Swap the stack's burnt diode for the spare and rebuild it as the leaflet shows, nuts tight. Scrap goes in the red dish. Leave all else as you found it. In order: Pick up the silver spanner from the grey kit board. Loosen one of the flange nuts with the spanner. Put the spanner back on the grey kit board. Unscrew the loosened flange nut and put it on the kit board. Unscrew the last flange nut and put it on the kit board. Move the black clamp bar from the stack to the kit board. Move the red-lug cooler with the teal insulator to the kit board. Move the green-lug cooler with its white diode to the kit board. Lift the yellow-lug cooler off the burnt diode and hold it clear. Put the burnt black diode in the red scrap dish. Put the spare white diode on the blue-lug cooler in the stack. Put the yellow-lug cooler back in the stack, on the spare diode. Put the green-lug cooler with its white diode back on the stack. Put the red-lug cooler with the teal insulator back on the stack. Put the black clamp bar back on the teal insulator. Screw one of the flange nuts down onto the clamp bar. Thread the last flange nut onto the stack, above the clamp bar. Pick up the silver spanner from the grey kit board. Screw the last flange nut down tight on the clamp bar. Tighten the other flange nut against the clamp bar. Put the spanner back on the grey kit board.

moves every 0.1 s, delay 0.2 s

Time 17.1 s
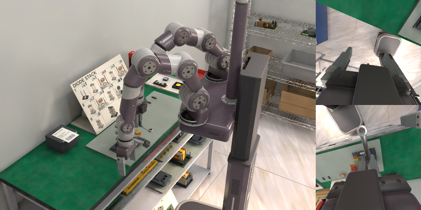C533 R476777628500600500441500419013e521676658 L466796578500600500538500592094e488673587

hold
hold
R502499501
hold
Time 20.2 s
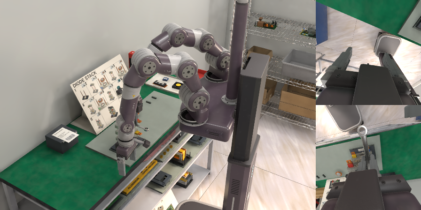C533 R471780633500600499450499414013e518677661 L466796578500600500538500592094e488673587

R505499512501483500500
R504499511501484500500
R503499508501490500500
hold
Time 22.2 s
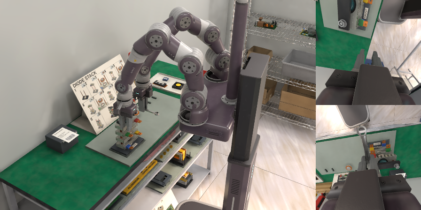C533 R482773660500600499442499418013e526663678 L463771623500600499576499435025e503657615

R506511554501523500500 L498491536501554500500e500500515
R506516552501523500500 L499503524501543500500
R505520551501522500500 L500511512501529500500
R505522550501522500500 L501509504501514500500
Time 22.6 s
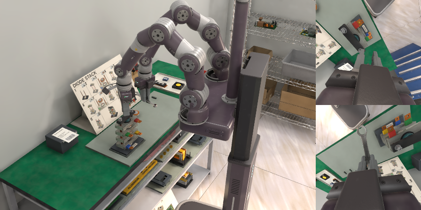C533 R484776683500600499418499443013e524662689 L461766639500600499507499400025e503657621

R505523550501522500500 L501503501501505500500
R506524550501522500500
R506525549501522500500
R505525549501522501500
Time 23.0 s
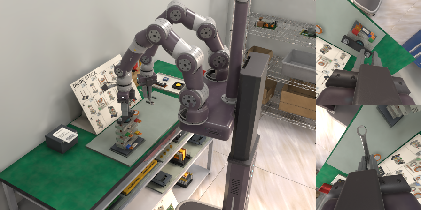C533 R486786705500600499404500472013e519669702 L461769641500600500487500401025e502659622

R505524550501521501500
R505524550501521500500
R505525550502522500500
R505525549502522500500
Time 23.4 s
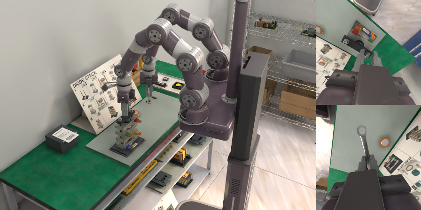C533 R488797726500600499400500504013e516678717 L461769641500600500488500401025e502659622

R505525548501522500500
R504528546501522500500
R504532541501522501500
R503533527501517501500 L501499499
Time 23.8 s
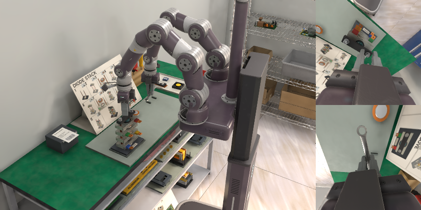C533 R489808746500600499407501536013e516690731 L461769641500600500488500401025e502658622

R501531512501511500500
R500523503
R500514500
R500506499501500501500
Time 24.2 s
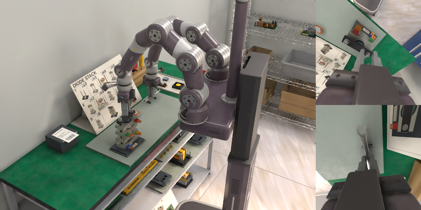C533 R490822756500600499417501555013e515703737 L461769642500600500488500401025e502658622

hold
R501500499
hold
hold
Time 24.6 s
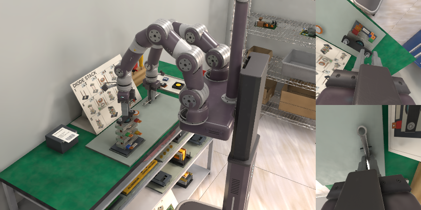C533 R490824756499600500417499555013e514704738 L461769641500600500488500401025e502658622

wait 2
L502499499
hold
L501499499
hold
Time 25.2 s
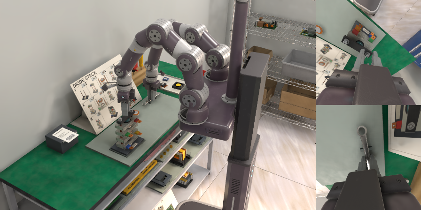C533 R490824756499600500417499555013e514704738 L461769641500600500488500401025e502658622

hold
L493504499500497500500
L486509500500494500500
L483514500500493500500
L486517500500494500500
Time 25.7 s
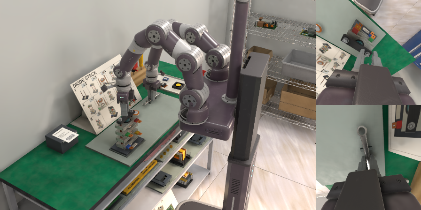C533 R490824756499600500417499555013e514704738 L458771641500600500492500400025e499660623

L492517500500496501500
L498514500
L501507500
hold
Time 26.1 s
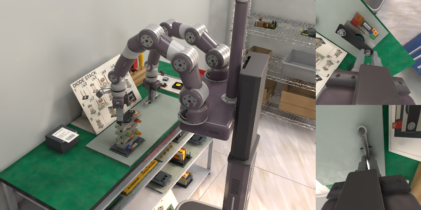C533 R490824756500600500417500555013e514704738 L454778642500600500498500400025e493665625

hold
L501499499
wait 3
R501500499500500500540 L501499499500488500475
R501500499500500500540 L501499499500475500500
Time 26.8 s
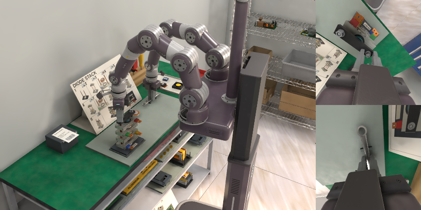C533 R490824756500600500417500555013e514704738 L454778642500600500498500400025e493666625

R500500499500500500538 L500499499500462500500
R500497500 L500499499500452500500
R500490499 L501499499500448500500
R501480499500503500500 L501499499500447500500
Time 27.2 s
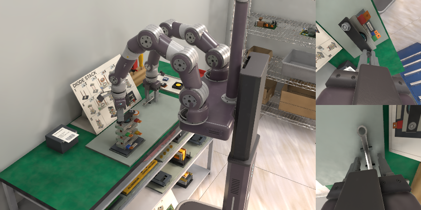C533 R490825756500600500417500555063e514704738 L454778642500600500539500408012e493666625

R505469498500515500500 L501499498500447500500
R510460497500529500500 L501499498500447500500
R517456495500538500500 L501499498499447500500
R522455494500541500500 L501499498499447500500
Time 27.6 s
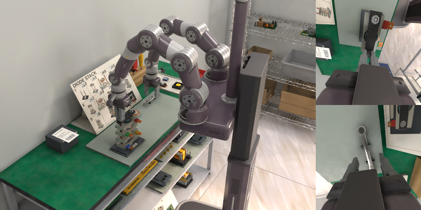C533 R491815756499600500426499567063e518693736 L454778642500600500593500462012e493666624

R525456493499542500500 L501499498500448500500
R527458493499542499500 L502499498500448500500
R527460493499541499500 L502499498500447500500
R524463493499538499500 L502499498500447499500
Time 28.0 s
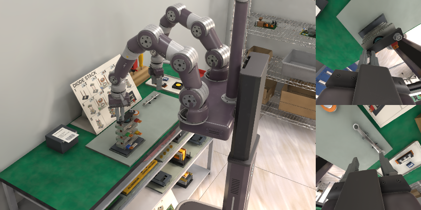C533 R500796754499600501477499597063e527675731 L454778642500600500593500538012e493666625

R519471494499529499500 L502499498500447499500
R514480496499519499500 L502499498500447499500
R507489498499510500500 L503499499500447499500
R502496499500503500500 L503499499499447500500
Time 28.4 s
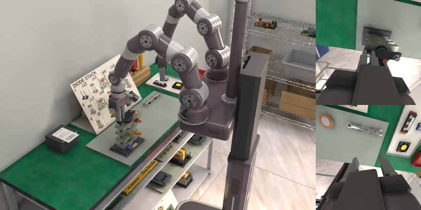C533 R509783751500600501525499597063e536665727 L454778642500600500539500592012e493666625

L503499499500448499500
L503499499500448499500
R502499499 L503499499500447500500
L503499500500447500500
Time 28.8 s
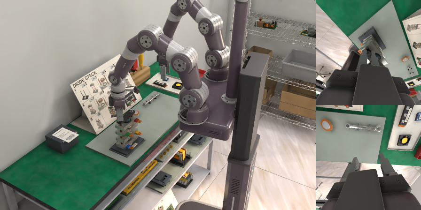C533 R510781751500600500530500595063e537664726 L454778641500600500463500593012e493666625

L503499500500447499500
L502499500500448499500
L502499500500448500500
L502499500500447500500
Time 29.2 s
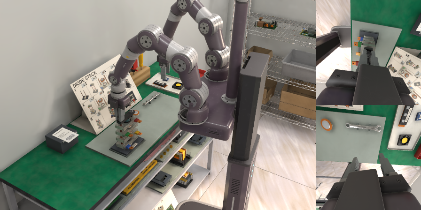C533 R510781751500600500530500595063e537664726 L454778641500600500408500540012e493665624

L502499500500447500500
L502499500500447500500
L501499500500448500500
L501499500500451500500
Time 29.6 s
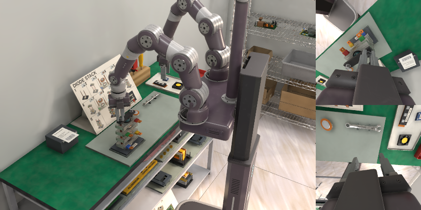C533 R510781751500600500530500595063e537664726 L454778641500600500407500464012e493665624

L501499500500469500500
hold
L501499500500498500500
hold
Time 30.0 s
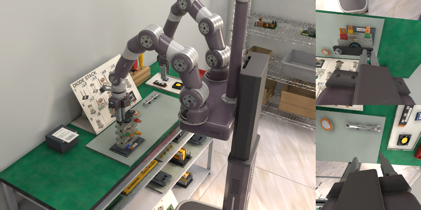C533 R510781751500600500530500595063e537664726 L454778641500600500441500419012e493665624

hold
L501499500500513500511
L501499500500528500500
L501499500500541500500
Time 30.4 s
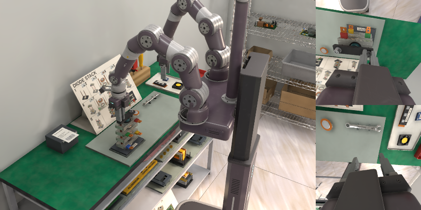C533 R510781751500600500530500595063e537664726 L454778641500600500440500420013e493665625

L501499499500550500500
L501500499500555500500
L501500499500557499500
L501499499500557499500
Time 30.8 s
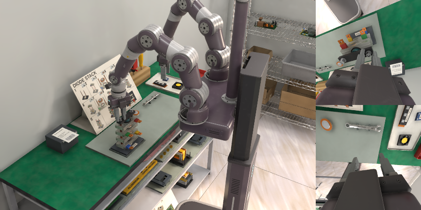C533 R510781751500600500530500595063e537664726 L454778642500600500404500472023e493665625

L500499499501556500500
L501499499501556500500
L501499499500556500500
L501499499500556500500
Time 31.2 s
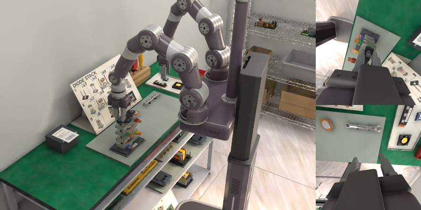C533 R510781751500600500530500595063e537664726 L454778642500600500415500553023e493665625

L501500499500556500500
L501500499500556500500
L501499499501556500500
L500499499501556499500
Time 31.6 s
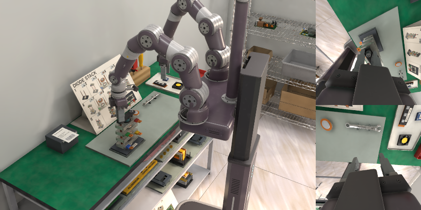C533 R510781751500600500530500595063e537664726 L454778642500600500482500598023e493665625

L500499499500556500500
L501499500500556500500
L501499500500556500500
L501499499500556500500
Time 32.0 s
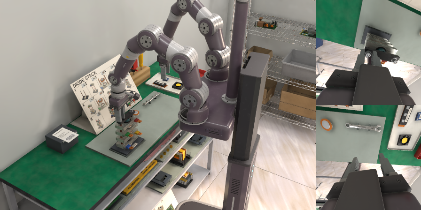C533 R510781751500600500530500595063e537664726 L454778641500600500561500579023e493665625

L501499499500556500500
L501500499500557500500
L501500499501557500500
L501499499501556500500
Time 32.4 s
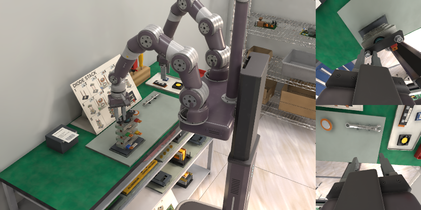C533 R510781751500600500530500595063e537664726 L454778642500600500600500508023e493666625

L501499499500556500500
L501499499500556500500
L501499500501552500500
L500499500501533500500
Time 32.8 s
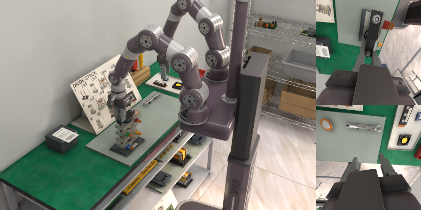C533 R510781751500600500530500595063e537664726 L454778641500600500573499432023e493666625

hold
hold
L501499499500500501500
hold
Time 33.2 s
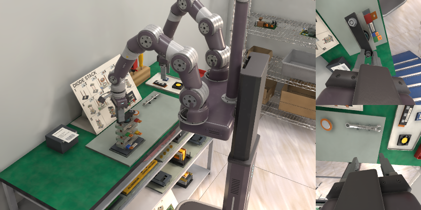C533 R510781751500600500530500595063e537664726 L454778642501600500541500409023e493666625

hold
L501500499500487500477
L501500499500472500500
L501499499500459500500
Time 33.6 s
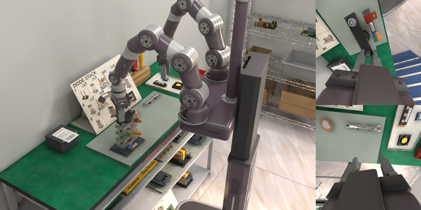C533 R510781751500600500530500595063e537664726 L454778642500600500542500409023e493665625

L501499499500449500500
L501499499500445500500
L501499499500444500500
L501499499499444500500
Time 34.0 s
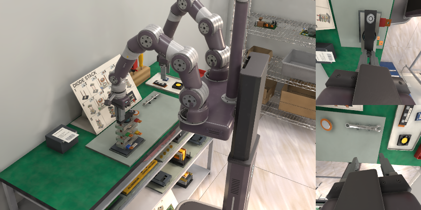C533 R510781751500600500530500595063e537664726 L454778642500600500588501453012e493665625

L501499499499443499500
L502499499500443500500
L502499499500444500500
L502499499500444500500
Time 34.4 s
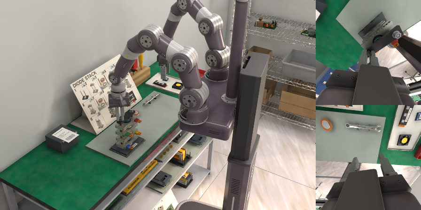C533 R510781751500600500530500595063e537664726 L454778642500600500594500534012e493665625

L502499499500444500500
L502499499500444499500
L502499499500444500500
L502499499500444500500
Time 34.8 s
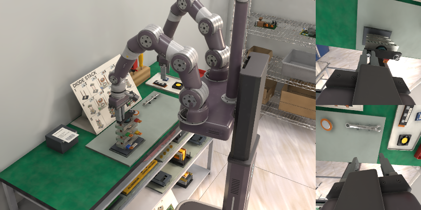C533 R510781751500600500530500595063e537664726 L454778642500600500538500592012e493665625

L502499499500444500500
L502499499500443500500
L502499499500443500500
L502499499500444500500
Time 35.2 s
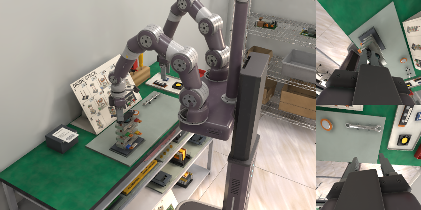C533 R510781751500600500530500595063e537664726 L454778642500600500457500590012e493665625

L502499500500444500500
L502499500500444500500
L502499500500444500500
L502499500500443500500
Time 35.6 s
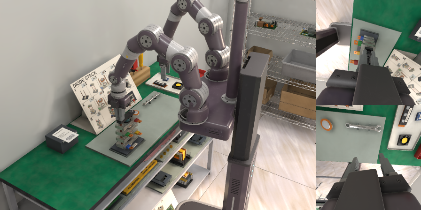C533 R510781751500600500530500595063e537664726 L454778641500600500404500529012e493665625

L502499500500443500500
L501499500500444500500
L501499500500448500500
L501499500500467500500
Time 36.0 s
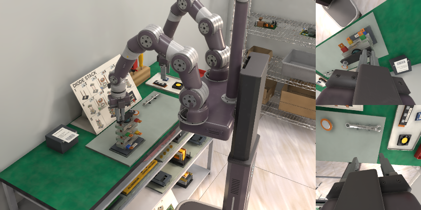C533 R510781751500600500530500595063e537664726 L454778641500600500415500448012e493665625

L501499500500487500500
hold
hold
L501499499500513500511
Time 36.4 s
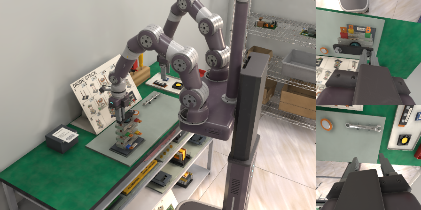C533 R510781751500600500530500595063e537664726 L454778642500600500442500419012e493665625

L501499499500528500500
L501499500500542500500
L501499500500551500500
L501499499500555500500
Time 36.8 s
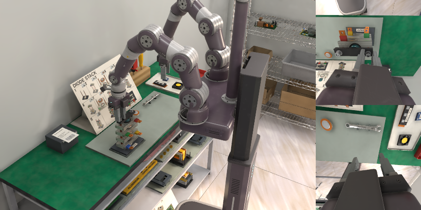C533 R510781751500600500530500595063e537664726 L454778642500600500422500437023e493665625

L501499499500556499500
L501500499501556499500
L501500499501556500500
L501499499500556500500
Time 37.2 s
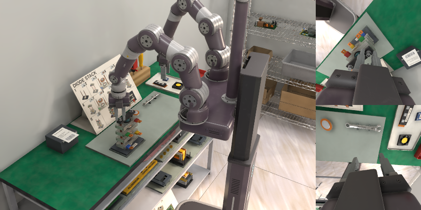C533 R510781751500600500530500595063e537664726 L454778642500600500401500514023e493665625

L501499499500556500500
L501499499501556500500
L501499499501556500500
L500499499500556500500
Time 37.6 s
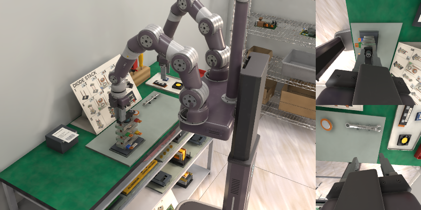C533 R510781751500600500530500595063e537664726 L454778642500600500443500582023e493665624

L500500499500557500500
L501500500500557500500
L501499499500556500500
L501499499500556500500
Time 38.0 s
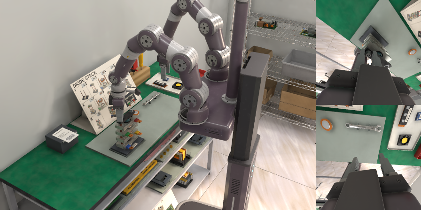C533 R510781751500600500530500595063e537664726 L454778642500600500523500597023e493665625

L501499499500556500500
L501499499500556500500
L501499499500556500500
L501499500500556500500
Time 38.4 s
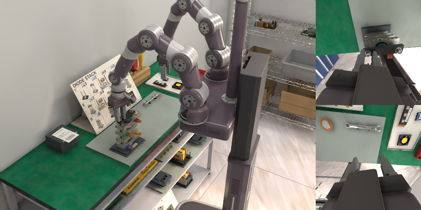C533 R510781751500600500530500595063e537664726 L454778641500600500588500548023e493665625

L501499500501556500500
L501499499501556500500
L501500499500556500500
L501500499500556500500
